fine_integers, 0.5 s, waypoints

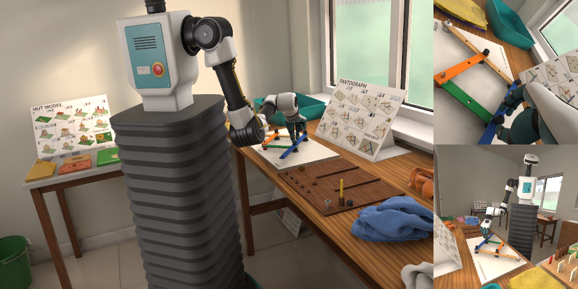R 435 -302 77, 3 -4 -100, 100 5 3, 23, tips 14 28 124, 24 66 125, 6 66 125, -10 40 61, -22 40 55. Base. Camera -1051 -716 634, 83 45 -34, 43 -89 -12
43537,-30214,7710,21316,22407,-174,2282,1422,2796,12375,2368,6575,12529,576,6582,12467,-986,4035,6120,-2166,3973,5543,0,0,0

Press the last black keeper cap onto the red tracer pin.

42125,-37363,11790,19230,24631,-57,2465,1506,2683,12473,2369,6600,12532,574,6636,12467,-1010,4074,6467,-2183,3971,5898,1,3,6
